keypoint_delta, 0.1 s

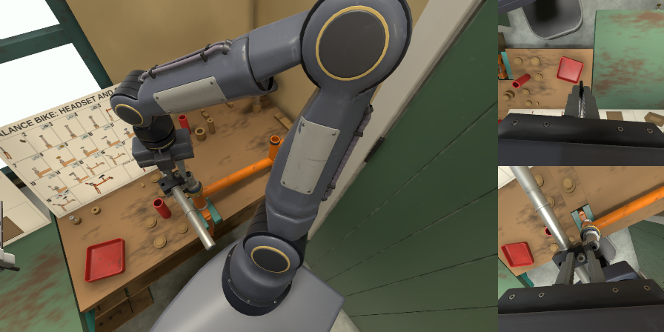R -173 483 300, 0 100 0, 97 0 24, 20. L -423 431 86, 0 100 0, -87 0 -50, 5. Base. Camera 1512, 0 83 55, 100 0 0

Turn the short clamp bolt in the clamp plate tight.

R501500500520499500478499500 L500500500504500503495500498 B500500500
